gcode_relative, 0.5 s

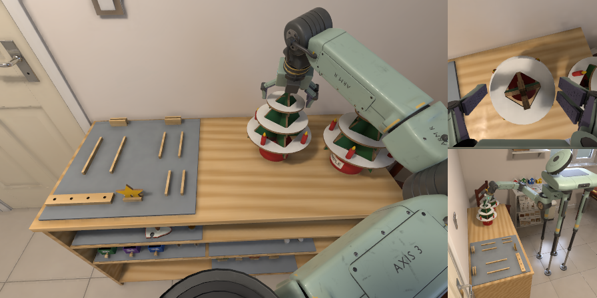R 797 -224 230, 41 -12 -90, -27 -96 0, 120. Base. Head -3 46. Camera 237 -4 596, 70 -3 -72, -5 -100 0

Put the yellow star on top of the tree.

G91 G1 X-30.4 Y12.9 Z77.0
